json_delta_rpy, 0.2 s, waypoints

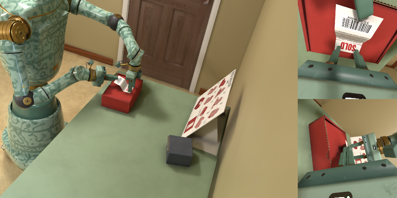R 494 45 876, 78 58 -21, 26 0 97, 0. L 591 46 848, 2 0 -100, -2 100 0, 42. Base. Camera 959 -1319 1830, -15 79 -59, 94 29 15

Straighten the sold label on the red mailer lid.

{"right": {"position": {"x": -0.1, "y": 0.0, "z": 0.1}, "rotation": {"roll": 0.0, "pitch": -0.1, "yaw": 0.0}}, "left": {"position": {"x": 0.5, "y": 0.8, "z": -1.5}, "rotation": {"roll": 0.0, "pitch": -0.1, "yaw": 0.1}}}
